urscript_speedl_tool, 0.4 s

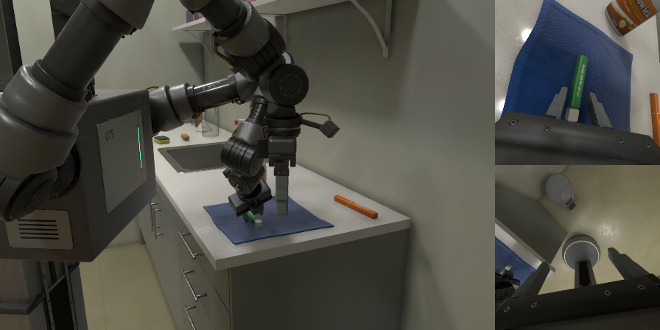R 62 256 714, 0 100 0, -10 0 -99, 110. L 8 448 1096, 7 77 63, 88 -35 33, 38. Base. Camera 1392, 0 26 97, 100 2 0

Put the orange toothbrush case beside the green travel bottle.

speedl(in_tool([0.000, 0.000, 0.000, 0.00, 0.00, 0.00]), a=5) # right
rq_move(0) # right
speedl(in_tool([0.032, 0.146, 0.006, 0.15, -0.24, 0.00]), a=5) # left
rq_move(166) # left
set_base([0.000, 0.000, 0.000])
